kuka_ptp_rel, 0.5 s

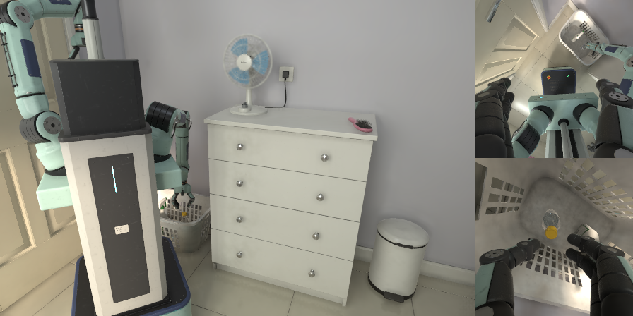R joints 26 90 -13 74 -86 2 -12, 538 -393 279, 13 1 -99, 32 95 5, 48, tips 0 -36 176, 15 34 178, -15 34 178. L joints -46 16 -8 82 -52 116 90, 445 48 1174, 0 0 -100, 0 -100 0, 152, tips 0 92 177, 15 -91 178, -15 -91 178. Torso joints 392. Camera -1268 -13 1298, 86 -37 -35, -40 -92 0

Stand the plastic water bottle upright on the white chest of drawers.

R: PTP_REL {A1 11.60, A2 8.64, A3 14.64, A4 -14.24, A5 6.14, A6 12.10, A7 -28.37}
R: GRIP(47.9)
L: PTP_REL {A1 0.07, A2 -0.11, A3 -0.01, A4 0.31, A5 0.19, A6 -0.36, A7 0.17}
SET_torso({t1 1.3})
